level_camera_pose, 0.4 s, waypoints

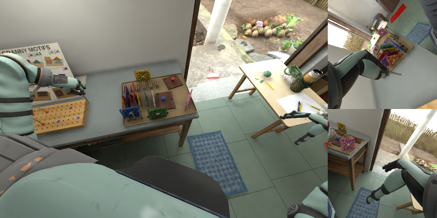R 450 442 177, -43 90 0, 0 0 100, 81, tips 13 -10 103, 18 89 104, 3 90 105. L -363 412 338, -5 98 20, -96 1 -27, 0, tips 13 -32 105, 14 -46 106, 6 -37 57. Base. Head 20 54. Camera 617, -2 85 52, 100 3 0
R612610294457590500500500600081t500500500i500500500m500500500 L409603334495598520404501473000t500500500i500500500m500500500 B500500500 E500500

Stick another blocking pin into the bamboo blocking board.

L371610343490598518413500450000t501494498i501507498
